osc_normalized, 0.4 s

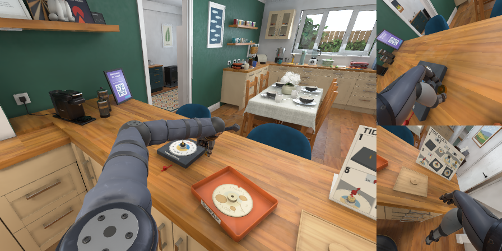R 369 -50 243, 0 0 -100, 100 0 0, 96, tips 15 -12 123, 21 106 124, 4 106 125, -13 107 122, -28 104 102. L 520 644 55, -1 1 -100, -27 -96 -1, 11, tips 15 -28 124, 16 -63 126, 7 -44 68, -10 -40 60, -21 -40 54. Camera 96 80 549, 44 78 -45, 87 -49 0

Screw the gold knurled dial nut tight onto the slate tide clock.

[0.000, 0.000, 0.000, 0.000, 0.000, 0.000, -1.00, 0.000, 0.000, 0.000, 0.000, 0.000, 0.000, 0.000, 0.000, 0.000, 0.000, 0.000, 0.000, 0.000, 0.000, 0.000, -0.228, 0.409, 0.242, 0.000, 0.000, 0.000, 1.00, 0.000, 0.000, 0.000, 0.000, 0.000, 0.000, 0.001, -0.001, -0.021, 0.000, -0.005, -0.011, -0.002, -0.008, -0.014]
